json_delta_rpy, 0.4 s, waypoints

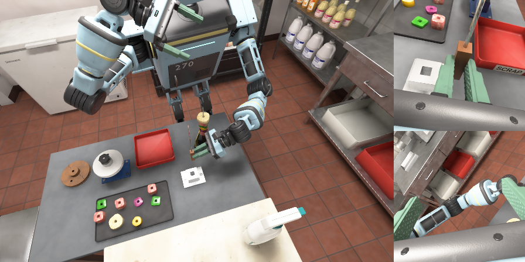R 383 -92 540, 44 78 -45, 67 -61 -41, 110. L 510 -157 117, -11 -90 -43, -99 12 0, 15. Base. Camera 887 -255 824, -56 17 -81, 36 93 -5

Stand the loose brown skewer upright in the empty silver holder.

{"right": {"position": {"x": -0.1, "y": 0.0, "z": -0.1}}, "left": {"position": {"x": 18.9, "y": -8.8, "z": -8.2}, "rotation": {"roll": 0.0, "pitch": 0.0, "yaw": 0.1}, "grip": 0.00}, "base": {"forward": -0.1, "left": -0.1, "turn_left": 0.0}}
